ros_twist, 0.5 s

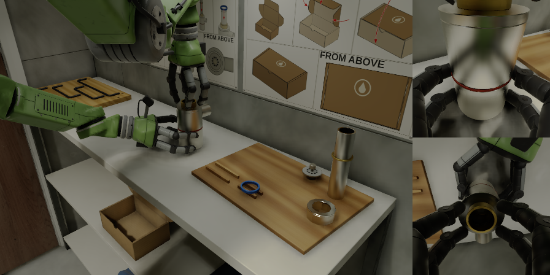R 585 -43 134, 0 1 -100, 46 89 1, 37, tips 18 -26 147, 18 27 147, -18 26 146, -18 -26 146. L 584 -41 32, 62 -74 -26, -77 -64 -1, 56, tips 19 37 146, 18 -36 146, -18 -36 146, -18 38 146. Base. Camera -93 -475 426, 78 44 -45, 48 -88 -3

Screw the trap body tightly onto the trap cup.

right_twist: {linear: {x: 0.000, y: 0.000, z: 0.000}, angular: {x: -0.01, y: 0.00, z: 2.05}}
right_gripper: {position: 0.037}
right_thumb: {thumb_x: 0.000, thumb_y: 0.000, thumb_z: 0.000}
right_index: {index_x: 0.000, index_y: 0.000, index_z: 0.000}
right_middle: {middle_x: 0.000, middle_y: 0.000, middle_z: 0.000}
right_ring: {ring_x: 0.000, ring_y: 0.000, ring_z: 0.000}
left_twist: {linear: {x: 0.000, y: 0.000, z: 0.000}, angular: {x: 0.00, y: 0.00, z: 0.00}}
left_gripper: {position: 0.042}
left_thumb: {thumb_x: 0.000, thumb_y: 0.000, thumb_z: 0.000}
left_index: {index_x: 0.000, index_y: 0.000, index_z: 0.000}
left_middle: {middle_x: 0.000, middle_y: 0.000, middle_z: 0.000}
left_ring: {ring_x: 0.000, ring_y: 0.000, ring_z: 0.000}
cmd_vel: {linear: {x: 0.000, y: 0.000}, angular: {z: 0.000}}
